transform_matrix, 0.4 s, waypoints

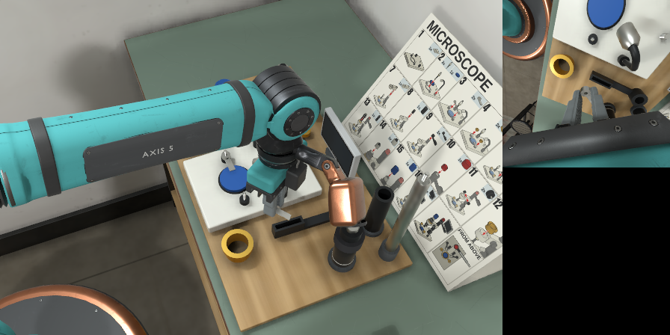R 584 146 126, -5 -14 -99, 66 74 -13, 17. Camera 488 -284 864, 8 57 -82, 99 -14 -1
matrix: -0.750 0.660 -0.050 0.584 0.659 0.739 -0.136 0.146 -0.052 -0.135 -0.990 0.126; gripper: 0.017

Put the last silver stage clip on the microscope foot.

matrix: -0.998 -0.061 -0.035 0.560 -0.062 0.998 0.026 0.182 0.033 0.028 -0.999 0.184; gripper: 0.000
